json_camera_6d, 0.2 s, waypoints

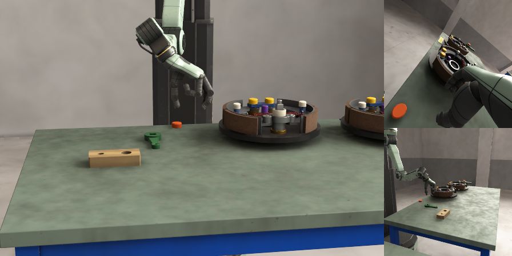R -6 -79 1943, 1 97 26, 100 2 -8, 66, tips 20 14 149, 31 99 150, 8 98 150, -13 48 80. Base. Camera 1349, 0 -97 -26
{"arm": {"position": [-0.006, -0.079, 1.943], "rotation": [0.085, -0.262, 0.961, 0.996, 0.015, -0.084], "gripper": 0.066, "thumb": [0.020, 0.014, 0.149], "index": [0.031, 0.099, 0.150], "middle": [0.008, 0.098, 0.150], "ring": [-0.013, 0.048, 0.080]}, "base": [0.000, 0.000, 0.000]}

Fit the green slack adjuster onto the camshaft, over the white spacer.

{"arm": {"position": [-0.051, -0.059, 1.923], "rotation": [-0.006, -0.261, 0.965, 1.000, 0.000, 0.006], "gripper": 0.066, "thumb": [0.019, 0.013, 0.149], "index": [0.031, 0.099, 0.150], "middle": [0.008, 0.098, 0.150], "ring": [-0.013, 0.049, 0.080]}, "base": [0.000, 0.000, -0.001]}
